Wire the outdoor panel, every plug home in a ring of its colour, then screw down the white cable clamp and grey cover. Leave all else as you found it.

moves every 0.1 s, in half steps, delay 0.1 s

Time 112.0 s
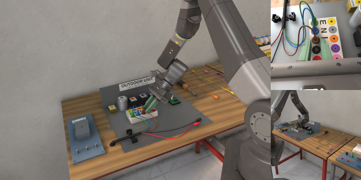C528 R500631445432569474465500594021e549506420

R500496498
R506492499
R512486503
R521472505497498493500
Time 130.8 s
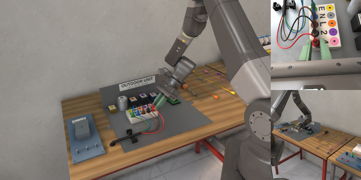C528 R510632449434571474464500593019e554506421

R510486500
R519474506498506498500
R527462508493512494500
R532448511486526491500
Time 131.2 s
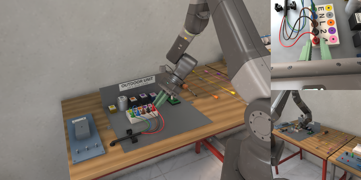C528 R513628450434571475467502594019e556504420

R533438516476542486500
R538440529469556483500
R548452544465562482500
R557464558465566484500
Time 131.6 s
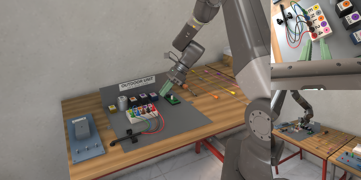C528 R520617454435574482495519598019e562495411

R563470566464568486500
R565472568466568488500
R565472568465570490500
R566472570467570492500
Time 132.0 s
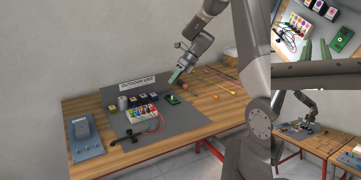C528 R535609470438578496549543576019e569493410

R564474570466572494500
R562482571468572497500
R556490576469572499500
R549502581471572502500
